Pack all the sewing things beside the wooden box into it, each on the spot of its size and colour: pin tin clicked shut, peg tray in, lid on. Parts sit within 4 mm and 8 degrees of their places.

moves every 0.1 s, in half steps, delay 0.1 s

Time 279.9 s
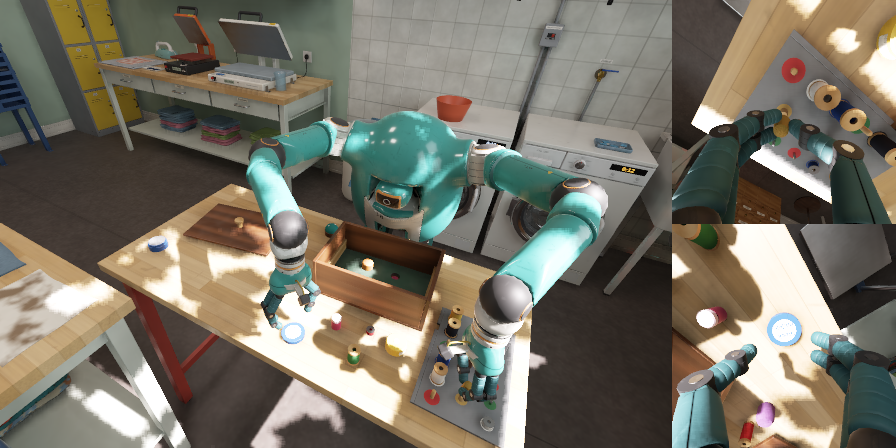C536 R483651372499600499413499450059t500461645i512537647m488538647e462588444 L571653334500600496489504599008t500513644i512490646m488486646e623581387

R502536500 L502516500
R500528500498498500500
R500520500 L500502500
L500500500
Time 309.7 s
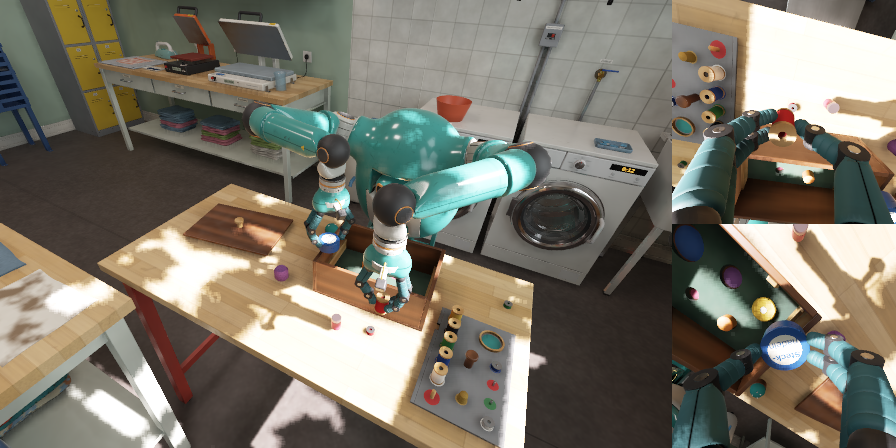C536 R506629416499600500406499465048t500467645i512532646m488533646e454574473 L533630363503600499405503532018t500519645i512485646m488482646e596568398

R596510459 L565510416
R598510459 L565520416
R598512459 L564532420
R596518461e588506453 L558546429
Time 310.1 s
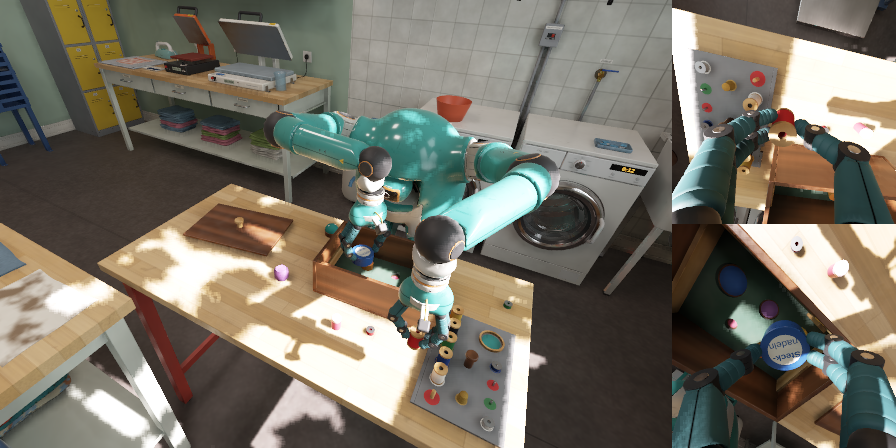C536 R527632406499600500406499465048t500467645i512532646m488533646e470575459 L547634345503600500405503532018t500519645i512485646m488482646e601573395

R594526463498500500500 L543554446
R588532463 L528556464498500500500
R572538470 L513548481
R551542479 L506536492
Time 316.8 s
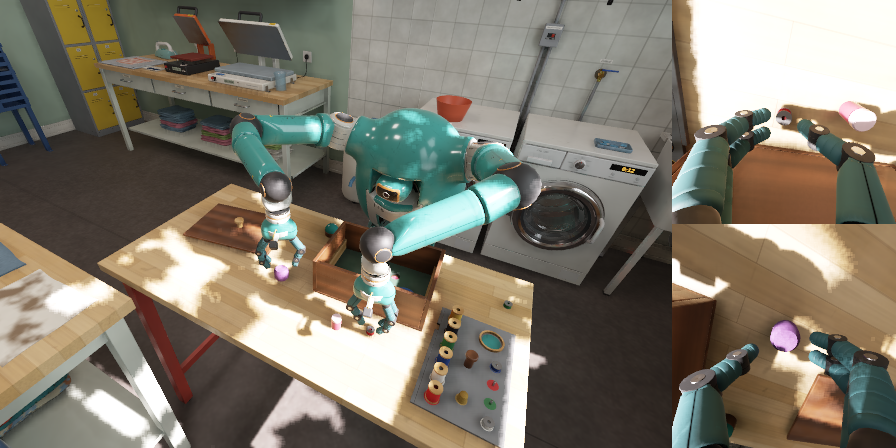C536 R470653419499600501400499499056t500463646i512536647m488536646e440587487 L528658373504600499405504532029t500524645i512478647m488478646e594577395

hold
hold
hold
hold
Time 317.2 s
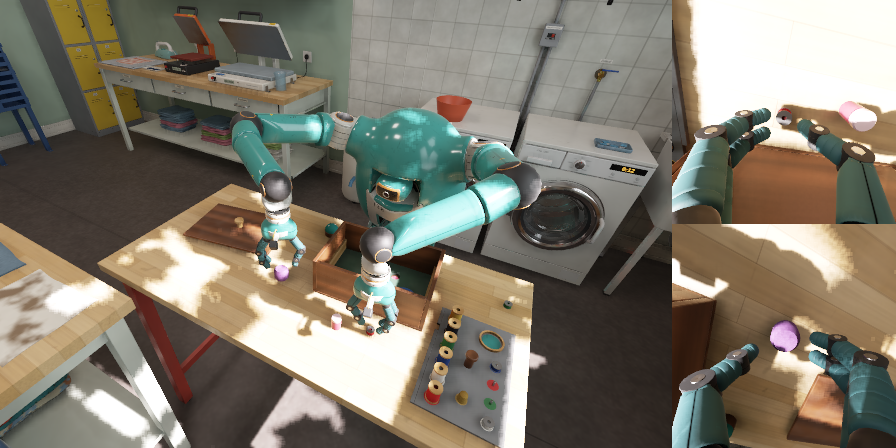C536 R470653419499600500400499499056t500463646i512536647m488536646e441585487 L529658373504600499405504532029t500524645i512478647m488478646e594577395

hold
R500514498t500505500i500495500m500495500 L498514500t500496500i500505500m500505500
R498528498498500502500 L498526500
R498530498t500505500i500495500m500495500 L500528500t500496500i500505500m500505500
R500522498t500505500i500495500m500495500 L500520500t500496500i500505500m500505500
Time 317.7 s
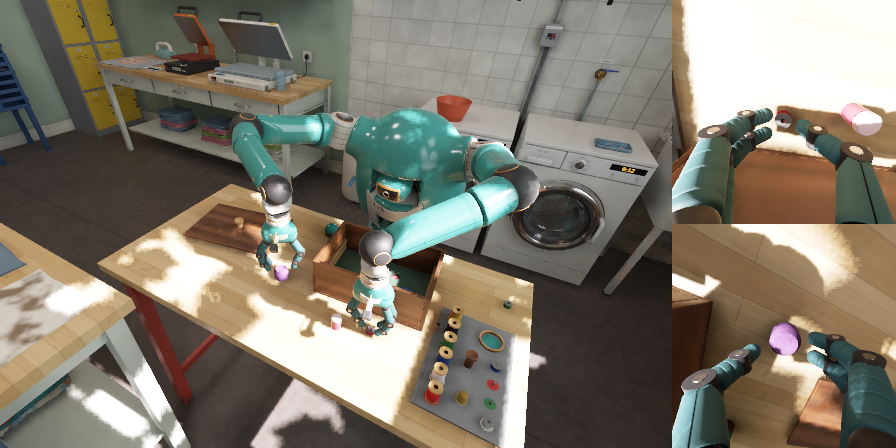C536 R470656419499600500400499499049t500466646i512533647m488533647e440587486 L528661374504600499405504532023t500521645i512481647m488481647e594579395

R502520500t500505500i500495500m500495500 L500512500t500496500i500505500m500505500
R500516500t500505500i500495500m500495500 Lt500496500i500505500m500505500
R500508500t500505500i500495500m500495500 Lt500496500i500505500m500505500
Rt500505500i500495500m500495500 Lt500498500i500505500m500505500
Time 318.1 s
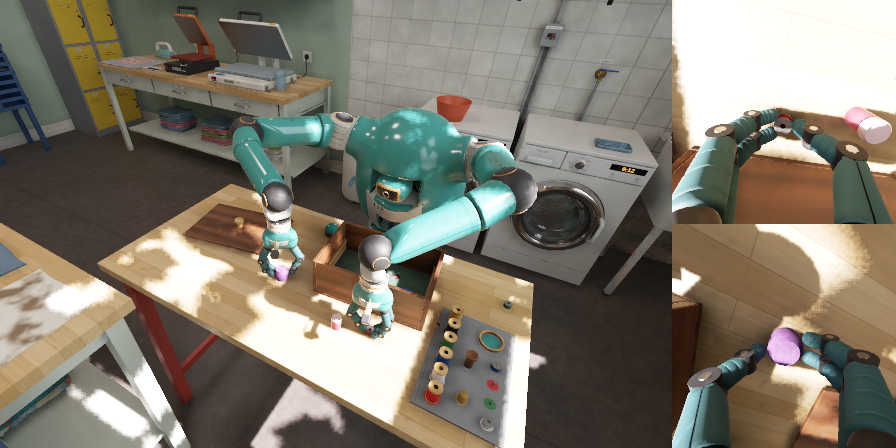C536 R470661419498600500400498499038t500472646i512528647m488527647e440589486 L528664374503600499405503532014t500517645i512486647m488486647e593580394

Rt500501500i500495500m500499500 Li500502499m500501499
Rt500503499i500498499m500498499 L504500498t500494498i500504498m500503498
Rt500507498i500496499m500495499 L510484495t500490496i500506497m500506497
R500498498t500512496i500493498m500492498 L519462489t500489496i500507497m500507497
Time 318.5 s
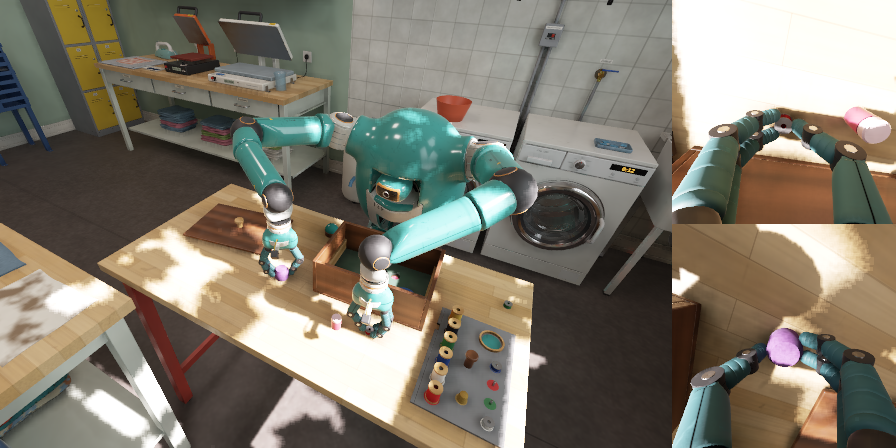C536 R470661419498600500400498499034t500473646i512525647m488525647e440589486 L528663373503600499405503532012t500517645i512488647m488488646e593580394

R500480500t500512496i500492498m500492498 L545448475i500508497m500508497
R504458500i500491498m500491498 L570448462
R512430497t500511497 L588458453
R522414495 L593470449
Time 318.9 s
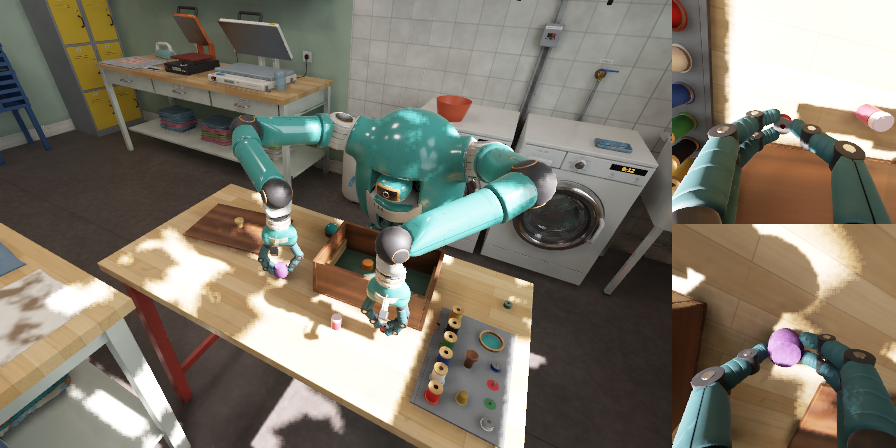C536 R470656419498600500400498499032t500475645i512525647m488525646e440587486 L538654368503600499405504532010t500515645i512488646m488488646e603575394

R536410490 L595480449500500500500e576488504
R553418487e527458474 L597486449e572492506
R571432484e536462464 L597490449e566498506
R583448479e542470456 L597494447
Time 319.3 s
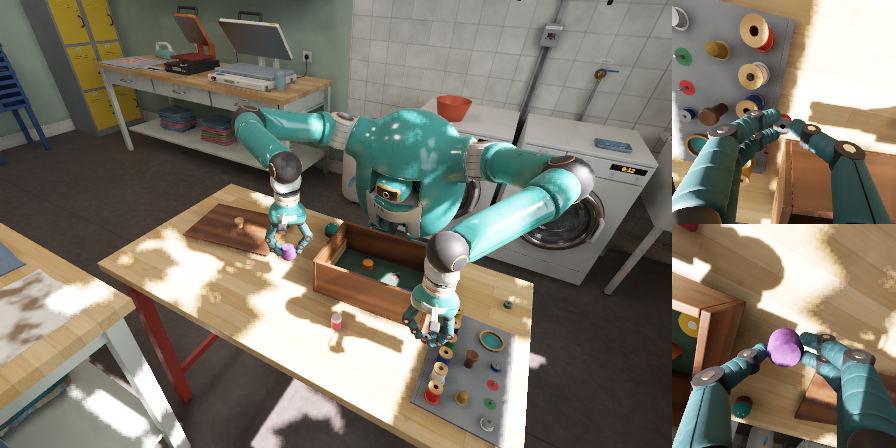C536 R478638417498600500400498499032t500475645i512525647m488525647e444579483 L559649357503600499405503532010t500515645i512488646m488488646e620573394

R591468477e549478447 L599500446
R597480477 L595506449
R599492476 L582516457
R599502476 L564526466
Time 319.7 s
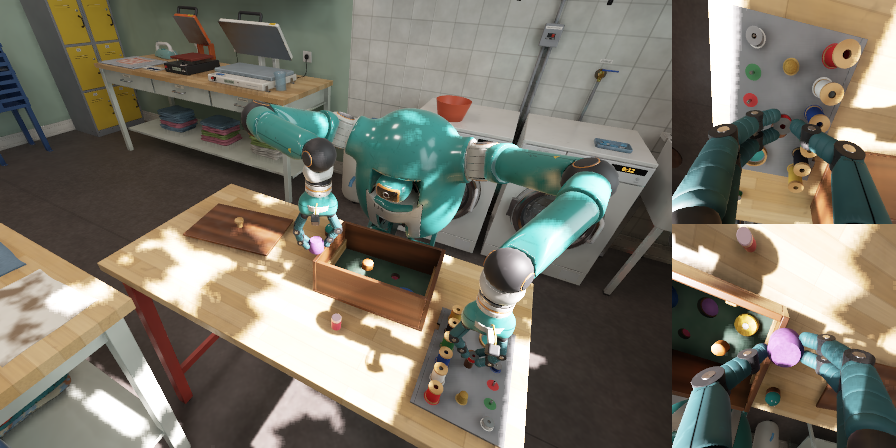C536 R498629412498600500400498499032t500475645i512525647m488525647e454574472 L580649346503600499405503532010t500515645i512488646m488488646e632575395

R597514477 L539530478
R597522477 L519530489
R591536477e564512454 L506524498
R579548482e558516461 L500516500
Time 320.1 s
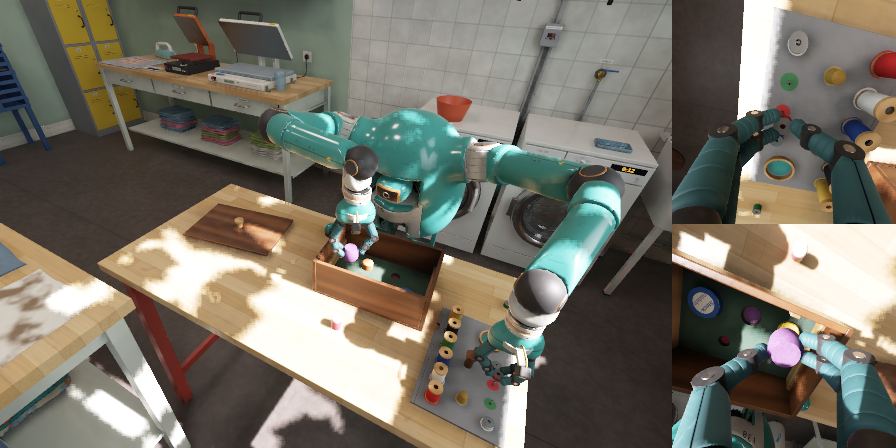C536 R520632407498600500400498499032t500475645i512524647m488525647e468575460 L590655341503600499405503532010t500515645i512488646m488488646e636578395

R555556487 L498508500
R532554492 L500504500
R514542495
R506534500
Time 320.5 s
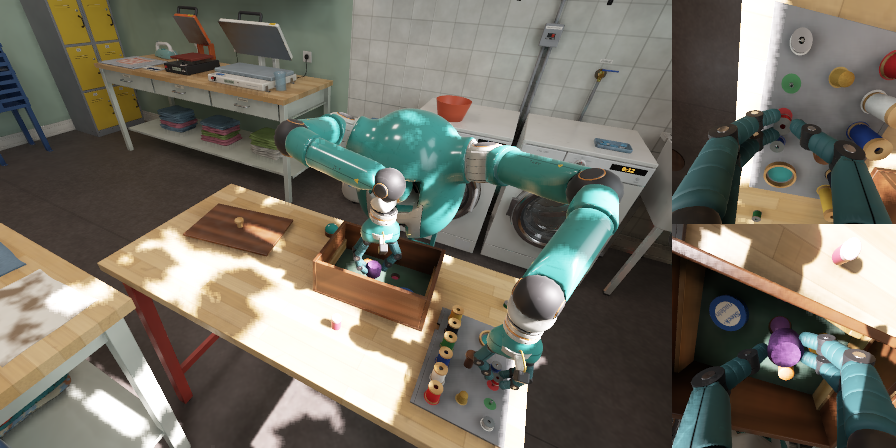C536 R533643404498600500400498499032t500475645i512524647m488525647e478580454 L590657341503600499405504532010t500515645i512488646m488488646e636579395

R500524500
R500516500
hold
hold
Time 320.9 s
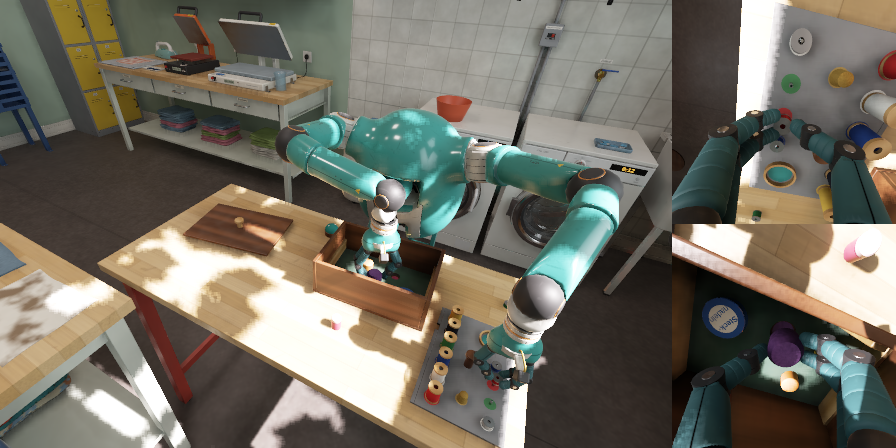C536 R533649404498600500400498499032t500475645i512524647m488525647e478583453 L590657341503600499405504532010t500515645i512488646m488488646e636579395

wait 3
R500502500 L500502502
R500508502 L502506502
R500512502 L502510502
R502512500 L502510502
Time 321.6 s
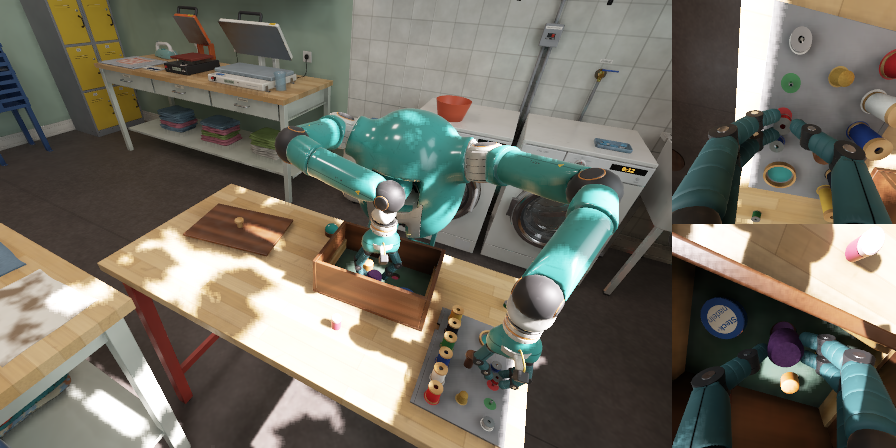C536 R533650404499600500400499499032t500475645i512524647m488525647e478583453 L590658341503600499405504532010t500515645i512488646m488488646e636579395

R502510500498500502500 L500510500
R500510500 L500510500
R502510500 L500510500
R502510500 L500508500
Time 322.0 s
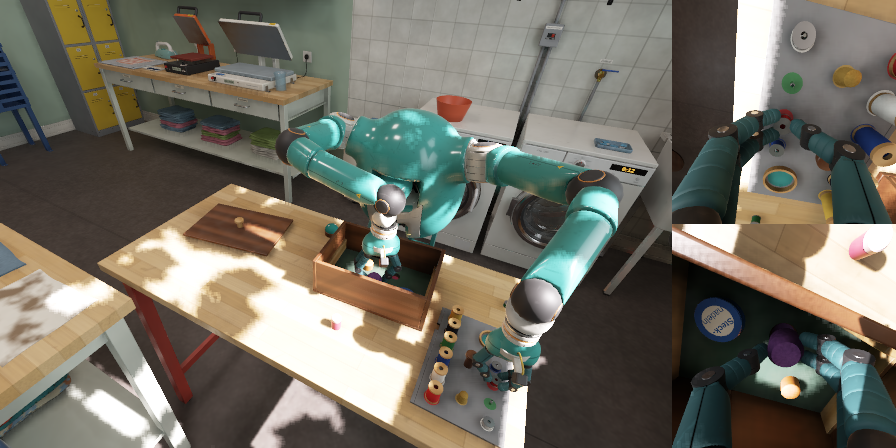C536 R533652404497600499400497499032t500475645i512524647m488525647e478584452 L590660341503600499405504532010t500515645i512488646m488488646e636580395

R500510500 L500508500
R500512500 L500510500
R500512500 L500508500
R500510500 L500504500
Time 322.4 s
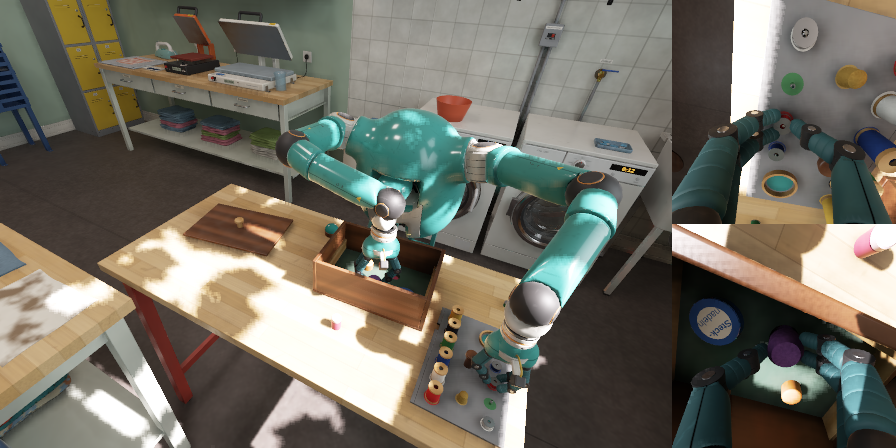C536 R534654404498600499400498499032t500475645i512524647m488525647e478586452 L590662341504600499405504532010t500515645i512488646m488488646e636581395

R500510500
R500512500
R500512500
R500510500
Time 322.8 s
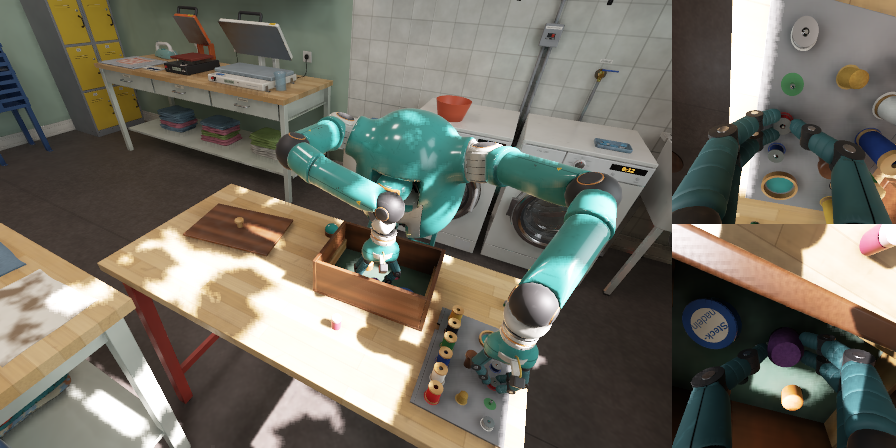C536 R534657404498600499400498499032t500475645i512524647m488525647e478587452 L590662341503600499405504532009t500515645i512488646m488488646e636581395

R500508500
hold
hold
hold
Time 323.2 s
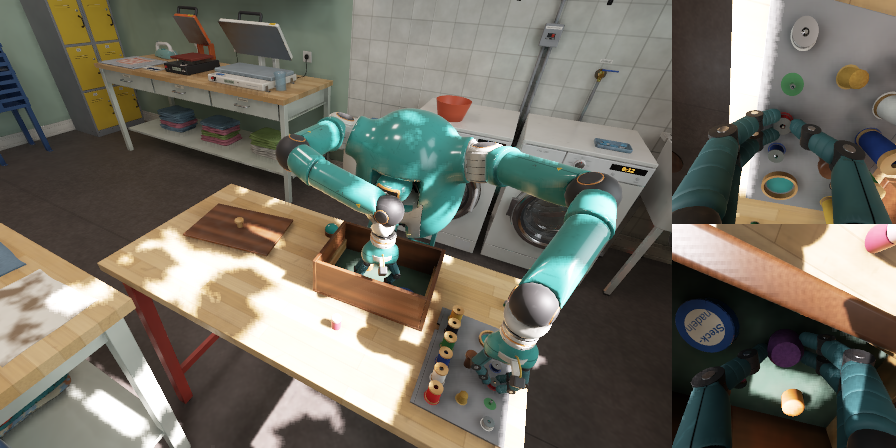C536 R534659404498600499400498499032t500475645i512524647m488525647e478588452 L590662341503600499405504532009t500515645i512488646m488488646e636581395

Rt500505499i500495499m500495499 L500502500t500495498i500504498m500503499
R500502500t500499500i500499500m500499500 Lt500499500i500501500m500501500
Rt500499500i500502500m500502500 Lt500502500i500499500m500499500
R500498500t500498500i500503500m500503500 L500500500t500503500i500497500m500497500
R500490500i500503500m500503500 L500484500t500504500i500496500m500496500e498488502
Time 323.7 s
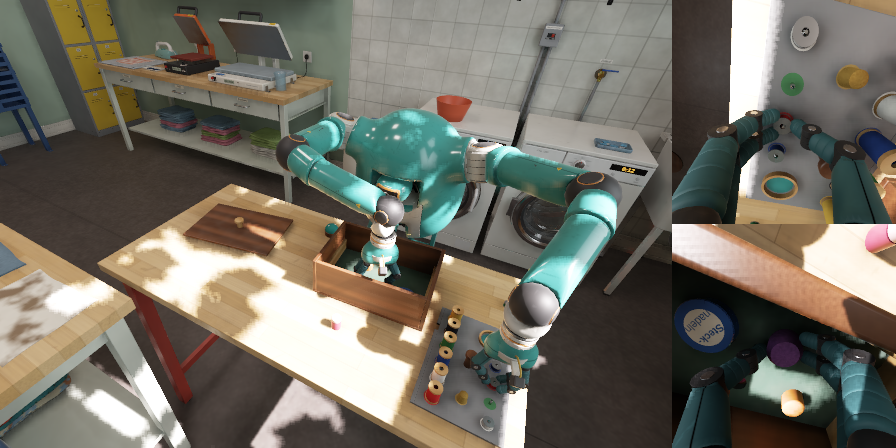C536 R534659404498600499400498499035t500473646i512525647m488525647e478588452 L590662341503600499405504532011t500516645i512487647m488487647e636581395

R500480500 L502464502t500508500i500490500m500491500e502478506
R500470500t500499500 L509448518500506500500i500492500
R500462500t500499500 L522448539500512500500t500503500
R498444498t500499500e500468506 L537458562500520500500
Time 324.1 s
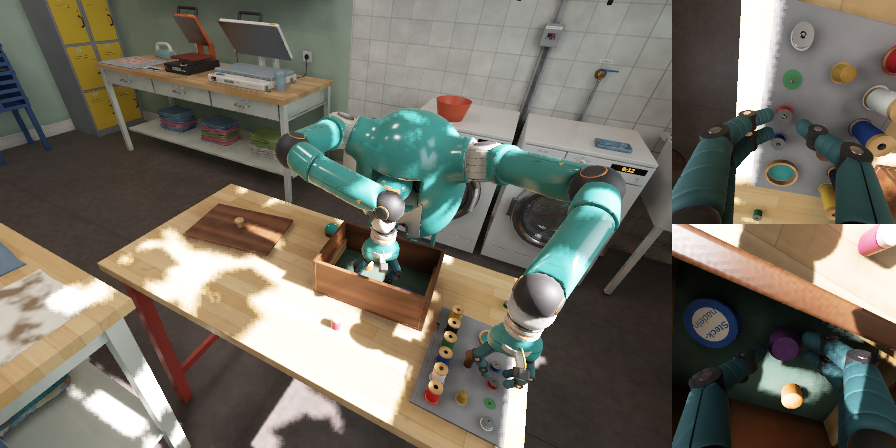C536 R534655404498600499400498499039t500472646i512528647m488528647e478586452 L591656343503600499406504534026t500523645i512480647m488480646e638578396

R496432496e504462506 L551474583500526500500
R487420487500498500500e504458508 L555488593500530500500
R476414473 L555496595502530500500
R459436454502496500500 L555504597502530500500
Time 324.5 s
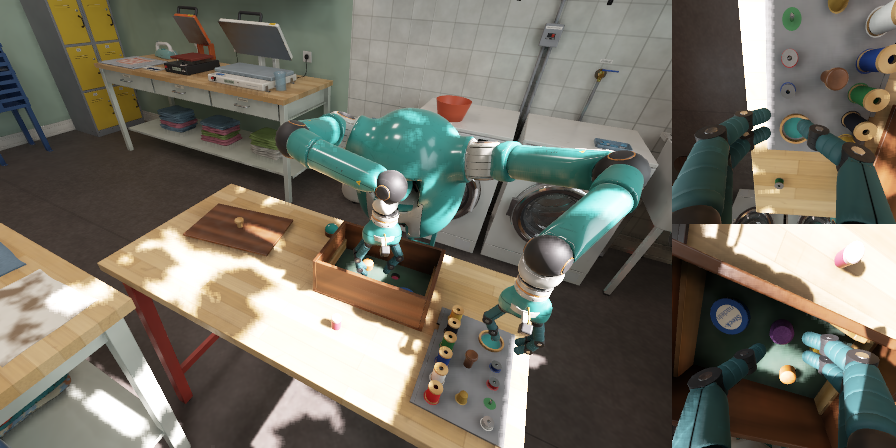C536 R532640403498600499400498499039t500471646i512528647m488528647e478578454 L601649359503600497414504550029t500523645i512477647m488478647e656574406

R445466439502494500500 L553506595502532500500t500501500
R438500431500494500500 L555510595502532500500
R436526431500494500500 L553514591502530500500
R440548437500494502500 L546518580502524500500
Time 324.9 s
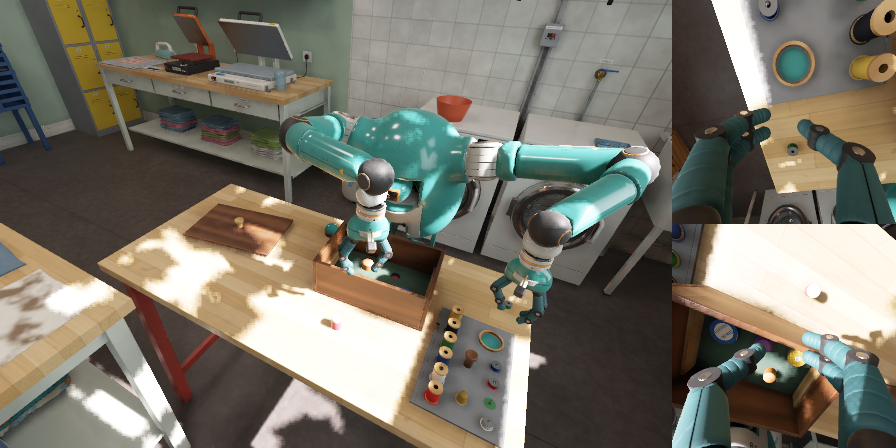C536 R521632390498600500400498495040t500471646i512528647m488528647e481578453 L613650380502600497428504569029t500524645i512477647m488478647e674578421

R449560445500494502500 L538522564502520500500
R464562460 L524524543502514500500e526518537
R481558477498498500500 L513524525502508498500
R491546488 L505520512
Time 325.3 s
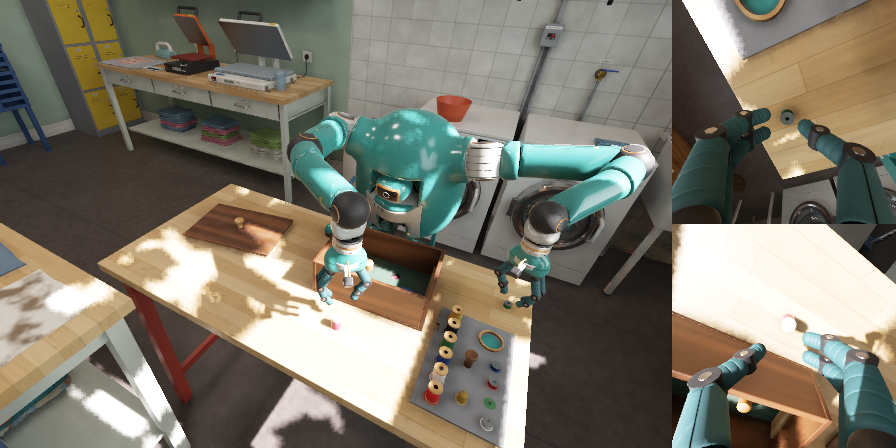C536 R510644379498600501400498491040t500471646i512528647m488528647e486587449 L621655395502600497440504580030t500524645i512477647m488478647e684582433

R496534496 L502516504500500500500
R498522498 L500508500
R500516500e500498500
Re500496500
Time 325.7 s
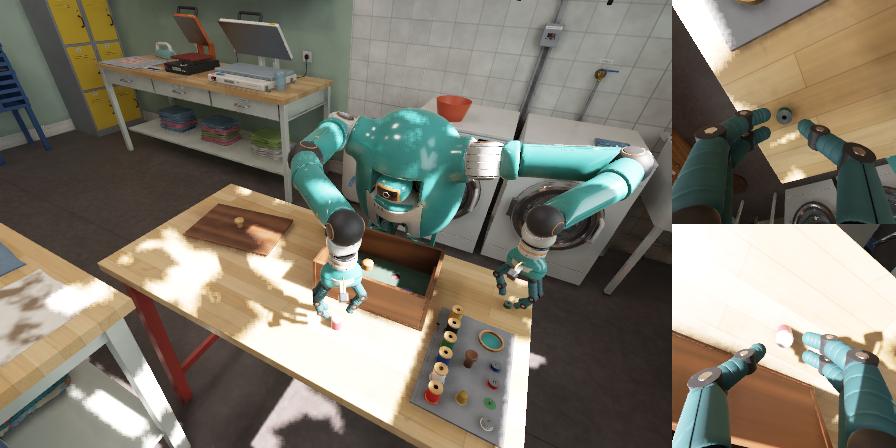C536 R509652377498600500400498491040t500471646i512528647m488528647e486592448 L622659396502600497441504581030t500524645i512477647m488478647e684583434

hold
hold
hold
hold
R500516500t500505500i500494500m500495500 L500514500t500496500i500505500m500505500
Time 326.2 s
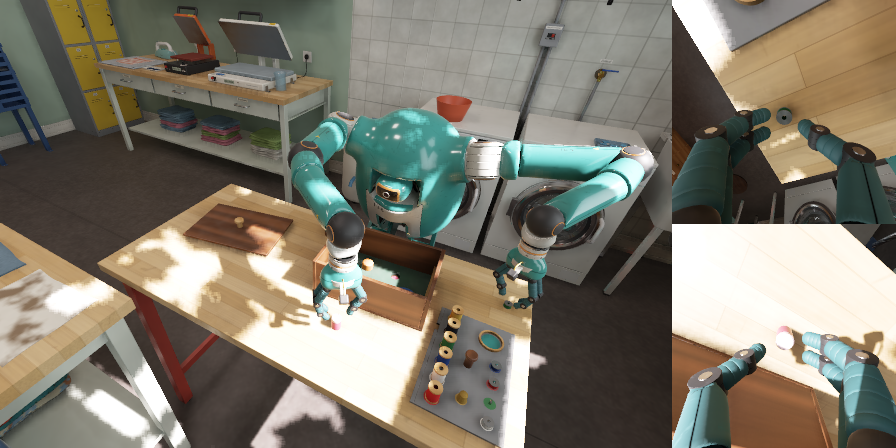C536 R509653377498600500400498491040t500471646i512528647m488528647e486591448 L622658396502600497441504581030t500524645i512477647m488478647e684583434

R500530500 L498528500
R500534500t500505500i500494500m500495500 L498528502t500496500i500505500m500505500
R500528500t500505500i500494500m500495500 L500520502t500496501i500505500m500505500
R500522502t500505500i500494500m500495500 L500512500t500496501i500505500m500505500
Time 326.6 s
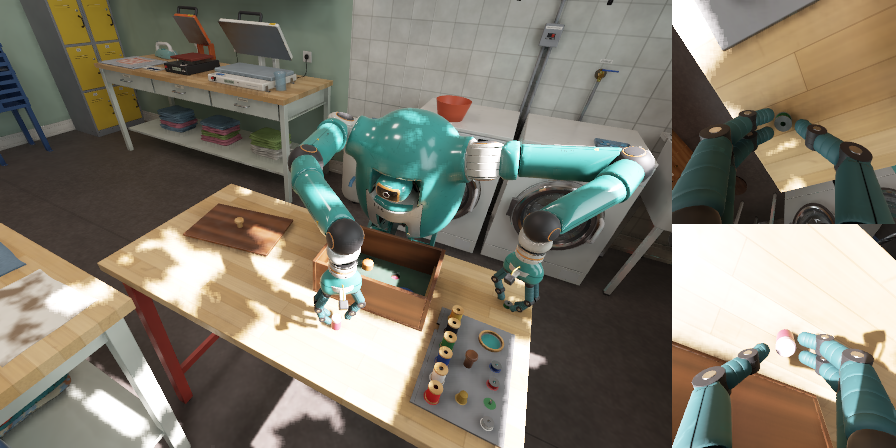C536 R509658377498600500400498491030t500476646i512523647m488524647e486594448 L622663396502600497441504581021t500520645i512482647m488482647e683582432

R500514500t500505500i500494500m500495500 L500504500t500496500i500505500m500505500
R500510498t500505500i500494500m500495500 Lt500495500i500506500m500505500
Rt500505500i500494500m500495500 Lt500499500i500506500m500505500
Rt500501500i500497500m500495500 Lt500498499i500502499m500501499
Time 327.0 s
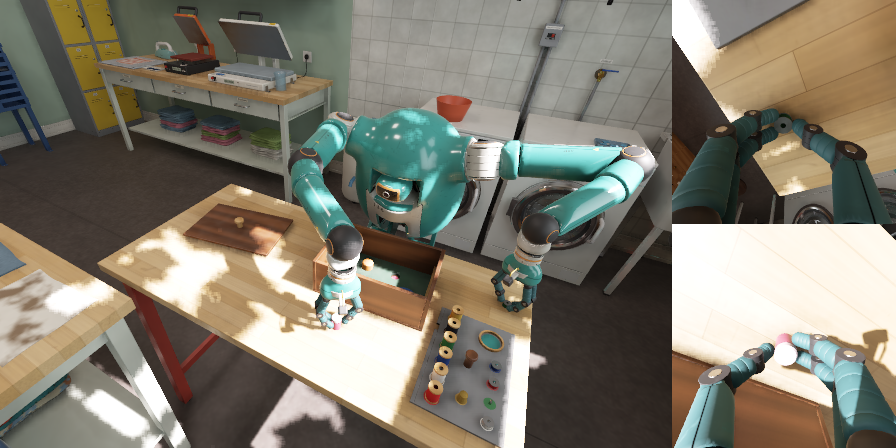C536 R509661378498600500400498491018t500482646i512516647m488518647e486596448 L622664397502600497441503581013t500517646i512487647m488487647e683582432

R500500500t500503499i500497499m500498499 L502500498t500493497i500504497m500503498
Rt500508497i500494497m500495498 L500484494t500489495i500506496m500505497
R500496500t500512495i500492496m500493497 L493464484t500490496i500506497
R500478502m500492497 L478452463t500493498i500506498m500504499
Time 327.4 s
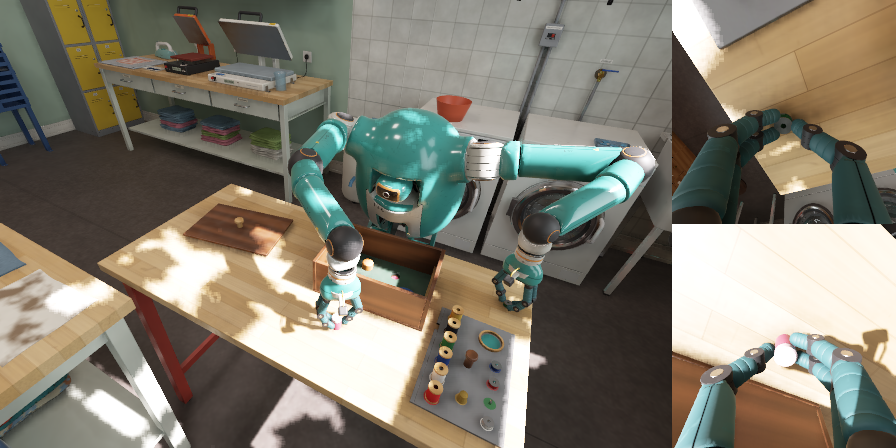C536 R509661377498600500400498491016t500482646i512514647m488517647e486596448 L622663396502600497441504581010t500516645i512488646m488489646e683582432

R502456502t500512496i500492497m500491497 L465450440
R506428504t500511496 L456460422
R513408509500498500500e500444506 L451472415
R521404521e496440508 L449484413
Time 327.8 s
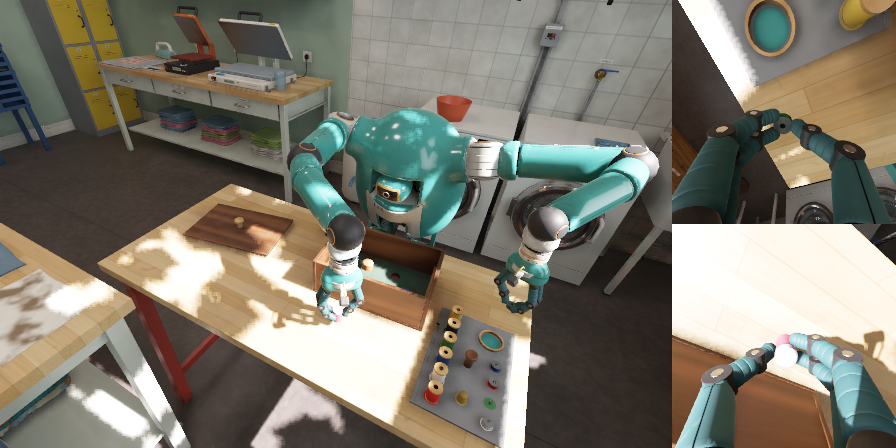C536 R510652378498600500400498491014t500484645i512514646m488517647e485591449 L615653384502600497441504581010t500515645i512488646m488488646e676579423

R534410534500498500500e491444513 L449490411
R551432549502496500500e489452515 L449496413
R563452561 L447500411t500493497i500507498m500505498e421488444
R570484568502496500500 L449504411t500492497m500506498e417492449
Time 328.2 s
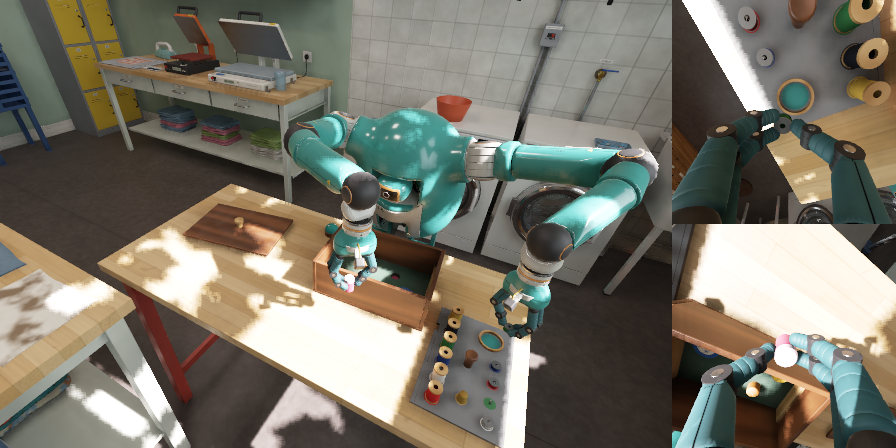C536 R517633385498600499401498489014t500484645i512514646m488517647e484579451 L604650365502600497441503581010t500515645i512488646m488488646e661575409

R574506572500496500500 L449502411t500491496i500508497m500507497e415500453
R576522572500496498500 L449506411i500509496e413512455
R572530568502496498500 L451510415e416522461
R572538568502496500500 L460514428e422522468
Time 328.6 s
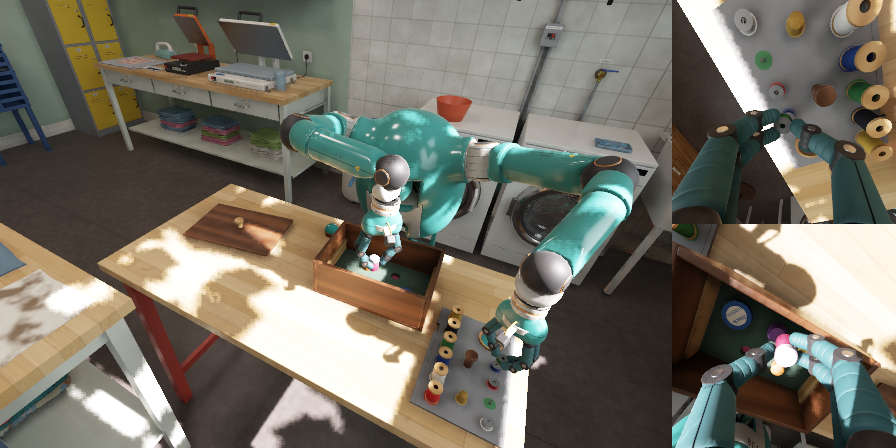C536 R533633401497600499401497486014t500484645i512514646m488517647e481575454 L592651345502600498441503581010t500515645i512488646m488489646e642575398

R568544564500496500500 L471518446i500508497
R555540553500496500500 L482518463
R540540540 L489520481
R525536525502498498500 L495518490
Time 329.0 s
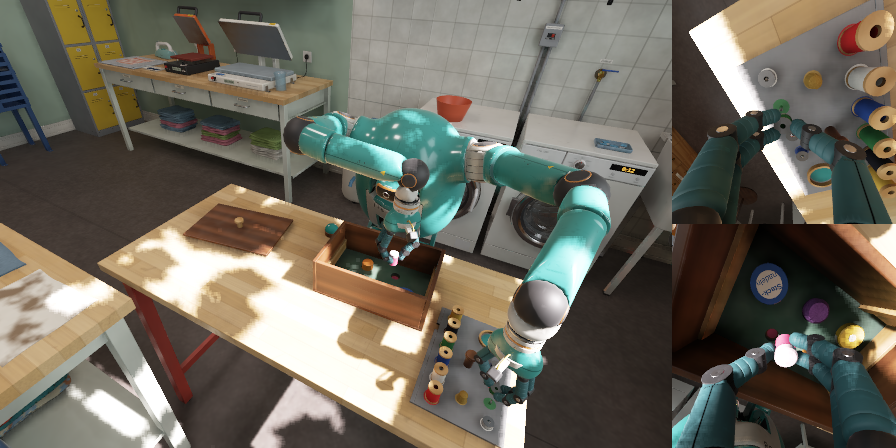C536 R547641414497600499402497483014t500484645i512514646m488517647e484577452 L585654333502600497441503581009t500515645i512488646m488489646e628580393

R513530511 L500514496
R504522504 L502508500
R502516502
R500510500 L500500500
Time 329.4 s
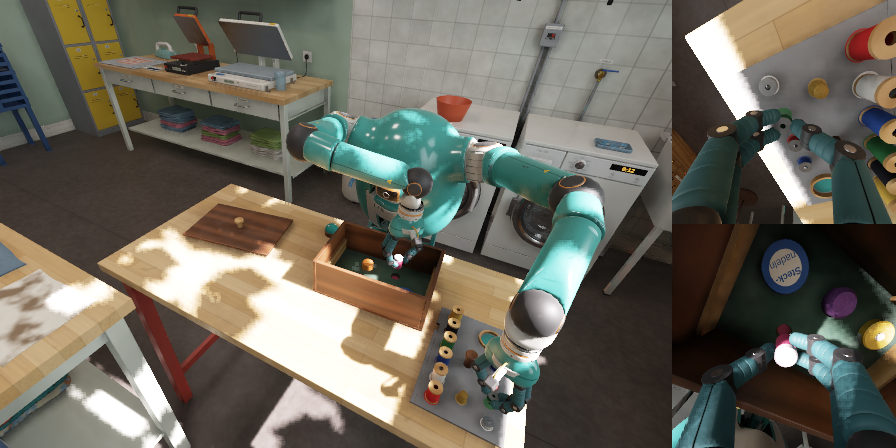C536 R551648418498600500402498482014t500484645i512514646m488517647e485580450 L585657332502600497441504581009t500515645i512488646m488489646e626582392

hold
hold
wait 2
R500502500 L502502500
R500506500 L502506500
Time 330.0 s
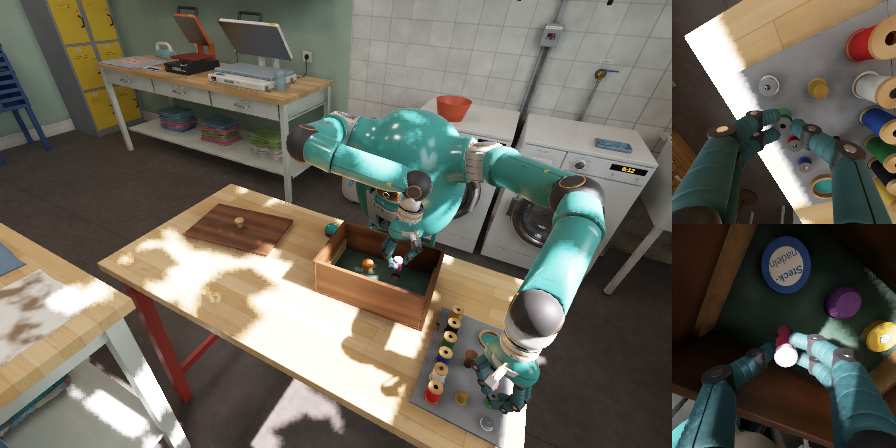C536 R551649418498600500402498482014t500484645i512514646m488517647e485581450 L585657331502600497441504581009t500515645i512488646m488489646e626582392

R500510500 L502510500
R500512498 L502512500
R500512498 L500512500
R500510500 L500512500
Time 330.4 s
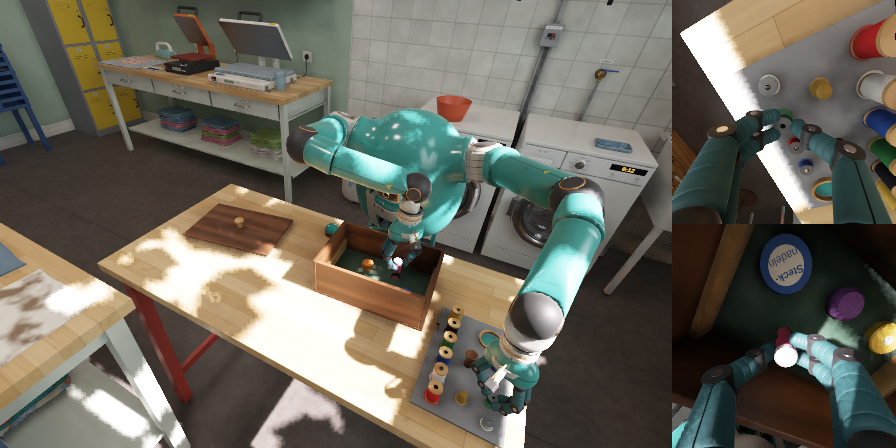C536 R551651418498600500402498482014t500484645i512514646m488517647e485582450 L585659331502600497441504581009t500515645i512488646m488489646e626583392

R500510500 L500512500
R500512500 L500512500
R500512500 L500508500
R500510500
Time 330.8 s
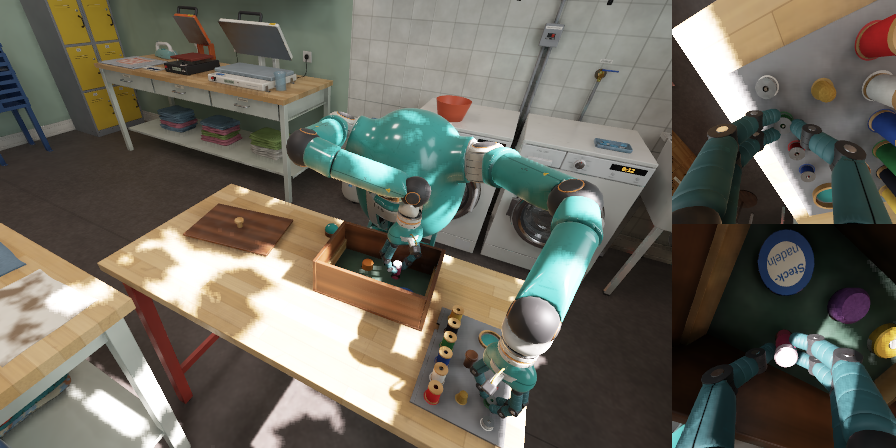C536 R551654417498600500402498482014t500484645i512514646m488517647e485584450 L585662332502600497441504581009t500515645i512488646m488489646e626584392

R500510500
R500512500
R500512500
R500510500
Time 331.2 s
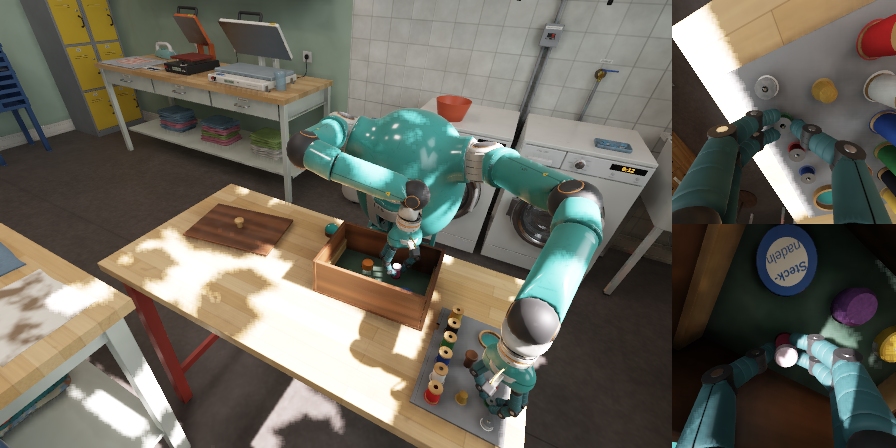C536 R551656417498600500402498482014t500484645i512514646m488517647e486585449 L585662331502600497441504581009t500515645i512488646m488489646e626585392

R500510500
R500510500
R500508500
hold
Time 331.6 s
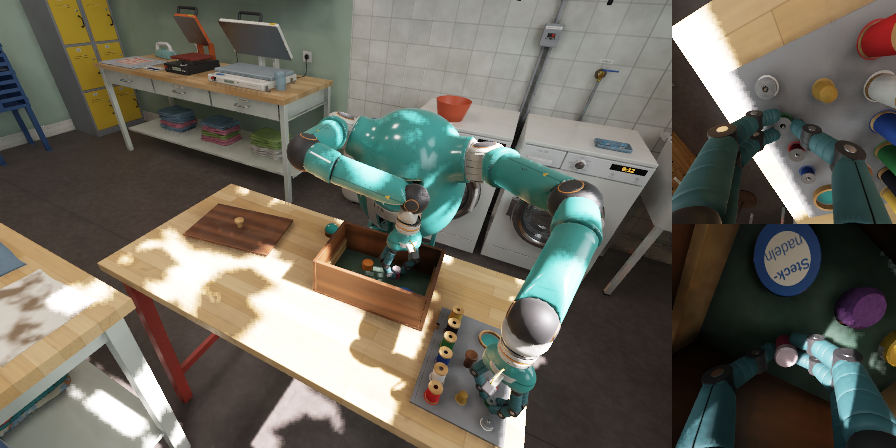C536 R551658417498600500402498482014t500484645i512514646m488517647e486586449 L585662331502600497441504581009t500515645i512488646m488489646e626585392

hold
hold
R500502500t500506498i500496499m500495498 L500502500t500495499i500504499m500503499
Rt500501500i500499500m500499500 Lt500501500i500501500m500501500
Rt500498500i500501500m500501500 Lt500502500i500499500m500498500
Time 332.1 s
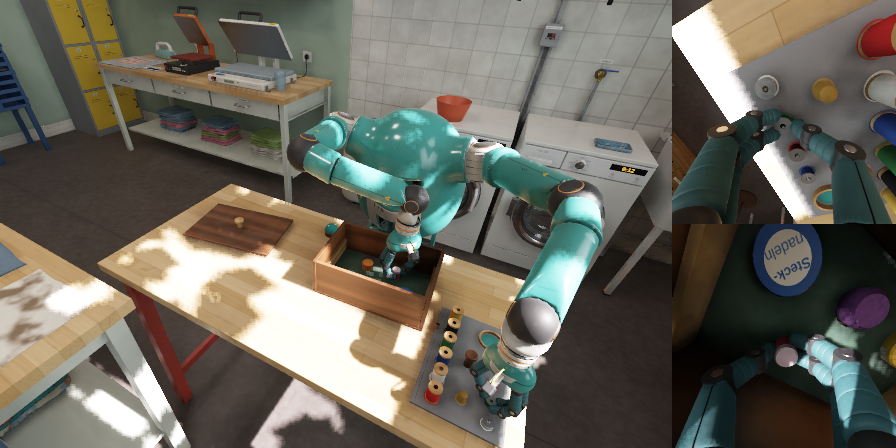C536 R551659417498600500402498482015t500483645i512514647m488517647e486587449 L585662331502600497441504581010t500515645i512488646m488489646e626585392

R500498498t500497500i500503500m500503500 L500500500t500503500i500497500m500497500
R500490500 L500482500t500503500i500496500m500496500
R500478500 L500462500t500508500i500490500m500490500
R500468500i500503500 L496442504500502500500t500516500i500483500m500482500
